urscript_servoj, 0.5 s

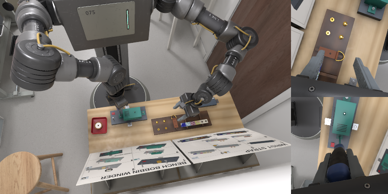R joints 112 -4 -122 119 -51 4 -81, 382 -26 170, 0 0 -100, 94 34 0, 29. L joints 67 55 -82 108 -64 0 -130, 461 266 93, 2 -42 -91, -100 -3 -1, 60. Torso joints 771. Base. Camera 753 -26 1002, -41 15 -90, 24 97 5
servoj([1.9503, -0.0709, -2.1312, 2.0773, -0.8863, 0.0711, -1.4221]) # right
rq_move(188) # right
servoj([1.1679, 0.9584, -1.4263, 1.8889, -1.1155, -0.0065, -2.2669]) # left
rq_move(117) # left
set_torso([0.771])
set_base([0.000, 0.000, 0.0000])

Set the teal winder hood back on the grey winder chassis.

servoj([1.8929, -0.0470, -2.0651, 2.0674, -0.9800, 0.0570, -0.2015]) # right
rq_move(252) # right
set_base([0.000, 0.000, 0.0001])
